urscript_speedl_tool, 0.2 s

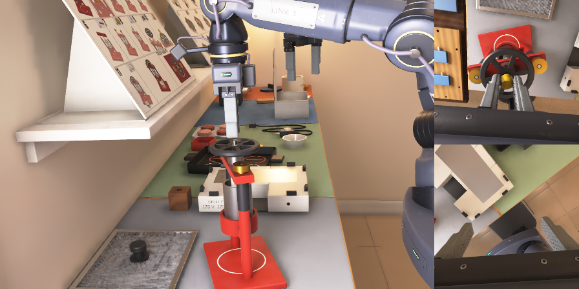R 215 185 1242, 0 100 0, 68 0 73, 102. L 14 216 830, 0 100 0, 12 0 99, 19. Base. Camera 500, -2 28 96, 100 7 0

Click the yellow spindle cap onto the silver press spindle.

speedl(in_tool([0.000, 0.000, 0.000, 0.00, 0.00, 0.00]), a=5) # right
rq_move(18) # right
speedl(in_tool([-0.010, 0.003, 0.018, 0.00, 0.00, 0.00]), a=5) # left
rq_move(229) # left
set_base([0.000, 0.000, 0.00])
